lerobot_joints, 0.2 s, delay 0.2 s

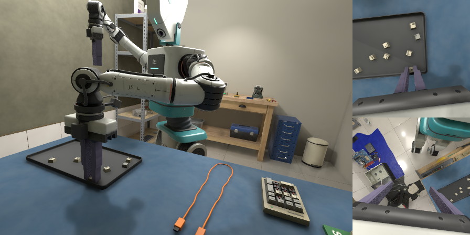R joints 134 40 -101 99 -54 102 -120, 394 -180 325, 0 0 -100, 0 100 0, 128. L joints 62 59 -61 87 76 -93 64, 492 391 20, 1 -1 -100, -64 77 -1, 16. Torso joints 374. Camera 536 881 316, -51 -83 -25, -86 51 8
{"right_j1.pos": 133.9, "right_j2.pos": 39.6, "right_j3.pos": -101.2, "right_j4.pos": 98.9, "right_j5.pos": -54.1, "right_j6.pos": 101.9, "right_j7.pos": -120.2, "right_grip.pos": 100, "left_j1.pos": 62.2, "left_j2.pos": 59.0, "left_j3.pos": -61.5, "left_j4.pos": 87.1, "left_j5.pos": 76.0, "left_j6.pos": -93.0, "left_j7.pos": 63.9, "left_grip.pos": 12, "t1.pos": 373.7}

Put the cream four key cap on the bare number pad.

{"right_j1.pos": 133.9, "right_j2.pos": 39.5, "right_j3.pos": -101.2, "right_j4.pos": 98.7, "right_j5.pos": -54.1, "right_j6.pos": 101.9, "right_j7.pos": -120.2, "right_grip.pos": 100, "left_j1.pos": 62.1, "left_j2.pos": 58.9, "left_j3.pos": -61.7, "left_j4.pos": 87.4, "left_j5.pos": 75.6, "left_j6.pos": -93.0, "left_j7.pos": 64.3, "left_grip.pos": 6, "t1.pos": 373.4}
